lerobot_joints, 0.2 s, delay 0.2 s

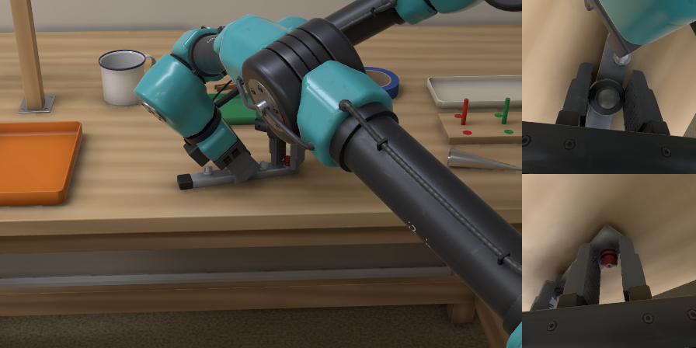R joints -19 66 69 -23 54 98, 751 -15 31, -1 0 -100, -90 -45 1, 22. L joints -7 72 46 19 71 -105, 784 53 27, -17 -59 -79, -96 27 0, 33. Camera -192 767 746, 68 -52 -52, -61 -79 0
{"right_j1.pos": -19.2, "right_j2.pos": 65.5, "right_j3.pos": 69.5, "right_j4.pos": -23.1, "right_j5.pos": 54.5, "right_j6.pos": 97.9, "right_grip.pos": 24, "left_j1.pos": -7.1, "left_j2.pos": 71.5, "left_j3.pos": 46.2, "left_j4.pos": 18.6, "left_j5.pos": 71.1, "left_j6.pos": -104.5, "left_grip.pos": 35}

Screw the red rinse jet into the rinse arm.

{"right_j1.pos": -19.2, "right_j2.pos": 65.6, "right_j3.pos": 69.4, "right_j4.pos": -23.2, "right_j5.pos": 54.6, "right_j6.pos": 75.4, "right_grip.pos": 24, "left_j1.pos": -7.1, "left_j2.pos": 71.5, "left_j3.pos": 46.2, "left_j4.pos": 18.6, "left_j5.pos": 71.1, "left_j6.pos": -104.6, "left_grip.pos": 0}
